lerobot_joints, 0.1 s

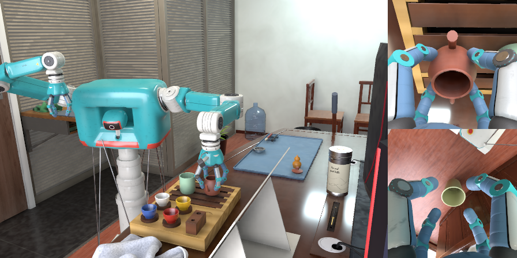R joints 105 56 -55 122 121 -101 20, 311 -138 280, -1 0 -100, 24 97 0, 51, tips 0 -32 123, 32 0 123, 0 32 123, -32 0 123. L joints 58 80 -49 80 -90 91 -43, 488 523 85, 0 0 -100, 57 -82 -1, 53, tips 0 33 122, 33 0 122, 0 -33 123, -33 0 123. Torso joints 328. Base. Camera 1515 712 564, -94 -22 -26, -22 97 -3
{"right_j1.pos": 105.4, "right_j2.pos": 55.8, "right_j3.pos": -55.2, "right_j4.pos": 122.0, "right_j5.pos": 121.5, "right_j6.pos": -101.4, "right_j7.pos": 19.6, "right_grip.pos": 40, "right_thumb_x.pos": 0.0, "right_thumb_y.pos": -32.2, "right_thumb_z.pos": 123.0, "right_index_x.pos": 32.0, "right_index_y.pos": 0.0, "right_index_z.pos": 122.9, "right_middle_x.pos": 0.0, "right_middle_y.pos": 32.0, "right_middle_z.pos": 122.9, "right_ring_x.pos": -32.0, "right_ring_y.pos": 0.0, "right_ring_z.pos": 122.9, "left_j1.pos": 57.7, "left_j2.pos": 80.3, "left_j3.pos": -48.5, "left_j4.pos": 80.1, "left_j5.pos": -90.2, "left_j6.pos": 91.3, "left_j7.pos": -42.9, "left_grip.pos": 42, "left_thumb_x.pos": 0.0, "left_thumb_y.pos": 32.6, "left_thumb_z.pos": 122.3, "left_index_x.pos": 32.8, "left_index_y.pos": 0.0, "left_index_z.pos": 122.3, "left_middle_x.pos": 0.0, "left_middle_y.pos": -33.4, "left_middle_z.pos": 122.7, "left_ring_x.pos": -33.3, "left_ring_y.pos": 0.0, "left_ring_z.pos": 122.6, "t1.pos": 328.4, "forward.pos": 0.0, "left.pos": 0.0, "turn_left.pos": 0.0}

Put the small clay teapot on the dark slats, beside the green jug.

{"right_j1.pos": 105.4, "right_j2.pos": 55.8, "right_j3.pos": -55.2, "right_j4.pos": 122.0, "right_j5.pos": 121.5, "right_j6.pos": -101.4, "right_j7.pos": 19.5, "right_grip.pos": 41, "right_thumb_x.pos": 0.0, "right_thumb_y.pos": -32.1, "right_thumb_z.pos": 123.5, "right_index_x.pos": 32.3, "right_index_y.pos": 0.0, "right_index_z.pos": 123.0, "right_middle_x.pos": 0.0, "right_middle_y.pos": 32.3, "right_middle_z.pos": 123.0, "right_ring_x.pos": -32.3, "right_ring_y.pos": 0.0, "right_ring_z.pos": 123.0, "left_j1.pos": 57.4, "left_j2.pos": 80.3, "left_j3.pos": -48.4, "left_j4.pos": 79.8, "left_j5.pos": -89.9, "left_j6.pos": 91.0, "left_j7.pos": -43.3, "left_grip.pos": 30, "left_thumb_x.pos": 0.0, "left_thumb_y.pos": 20.5, "left_thumb_z.pos": 118.1, "left_index_x.pos": 14.5, "left_index_y.pos": 0.0, "left_index_z.pos": 116.1, "left_middle_x.pos": 0.0, "left_middle_y.pos": -14.0, "left_middle_z.pos": 116.3, "left_ring_x.pos": -13.9, "left_ring_y.pos": 0.0, "left_ring_z.pos": 116.2, "t1.pos": 328.4, "forward.pos": 0.0, "left.pos": 0.0, "turn_left.pos": 0.0}
